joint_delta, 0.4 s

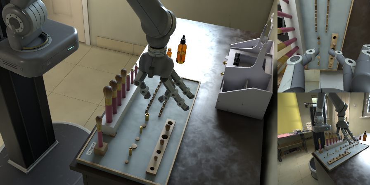R joints -11 23 -3 113 -11 49 -17, 549 68 158, 2 1 -100, 98 18 2, 28, tips 0 -27 176, 30 122 160, 0 25 178, -30 117 164. Torso joints 718. Base. Camera 893 -697 865, -36 68 -64, 87 49 3

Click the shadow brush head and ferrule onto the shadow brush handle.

R520635507407525441499501t500500500i500505496m500500500r500505496 B500500500
